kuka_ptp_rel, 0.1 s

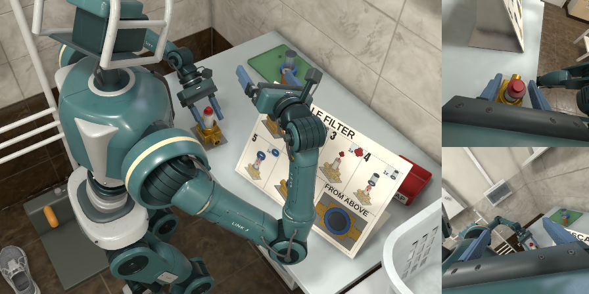R joints 45 35 15 130 -67 84 18, 324 -160 448, 21 97 -12, 91 -24 -33, 110. L joints 56 66 -80 133 -96 39 -25, 321 84 81, 9 -73 -67, -99 -12 0, 56. Torso joints 426. Base. Camera -161 -798 1134, 33 56 -76, 87 -50 0

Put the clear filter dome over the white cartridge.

L: GRIP(63.7)
